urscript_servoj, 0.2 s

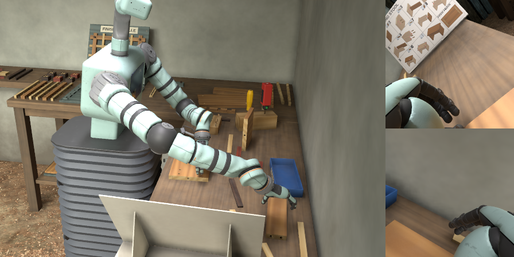R joints 68 57 -77 58 120 -30 17, 660 -311 66, 2 42 -91, 100 -4 0, 81, tips 13 -7 104, 18 87 105, 3 87 105. L joints 43 15 -52 102 67 -79 13, 366 -103 47, 2 -7 -100, -17 98 -8, 13, tips 12 -29 102, 18 -54 105, 3 -55 105. Torso joints 238. Base. Camera 548 -1581 893, -13 90 -41, 99 15 2
servoj([1.1798, 0.9993, -1.3450, 1.0055, 2.1018, -0.5283, 0.2934]) # right
rq_move(0) # right
set_thumb([0.013, -0.007, 0.104]) # right
set_index([0.018, 0.087, 0.105]) # right
set_middle([0.003, 0.087, 0.105]) # right
servoj([0.7537, 0.2558, -0.9111, 1.7868, 1.1768, -1.3767, 0.2244]) # left
rq_move(214) # left
set_thumb([0.012, -0.029, 0.102]) # left
set_index([0.018, -0.054, 0.105]) # left
set_middle([0.003, -0.055, 0.105]) # left
set_torso([0.238])
set_base([0.000, 0.000, 0.0000])

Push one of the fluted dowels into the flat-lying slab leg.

servoj([1.1804, 0.9980, -1.3404, 0.9998, 2.1072, -0.5340, 0.2882]) # right
set_thumb([0.013, -0.008, 0.104]) # right
set_middle([0.003, 0.086, 0.105]) # right
servoj([0.7300, 0.2418, -0.9046, 1.7632, 1.1594, -1.3595, 0.1875]) # left
rq_move(188) # left
set_thumb([0.014, -0.020, 0.105]) # left
set_index([0.018, -0.054, 0.106]) # left
set_base([0.000, 0.000, -0.0004])
